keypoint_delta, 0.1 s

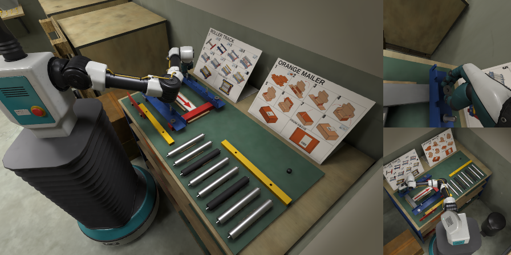R -84 697 1116, -1 100 1, -10 -1 99, 15, tips 4 32 122, 25 59 125, 6 67 125, -10 43 56, -22 42 51. Base. Camera 757, -5 73 68, 100 6 0

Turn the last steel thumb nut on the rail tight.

R500500500499500495499500506t501497500i500504500m501504500r500500500l501499500 B500500500
